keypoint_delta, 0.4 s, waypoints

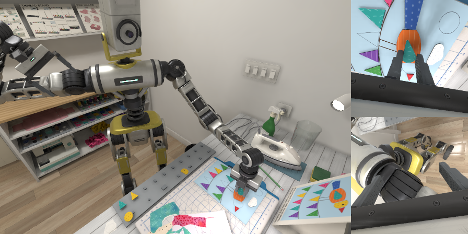R -431 225 605, 50 83 24, -54 52 -67, 110. L 274 678 440, 0 100 0, 74 0 -67, 24. Base. Camera 1489, -1 54 84, 100 2 0

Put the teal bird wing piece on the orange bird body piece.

R500500500 L497511500494500509505500492 B500500500
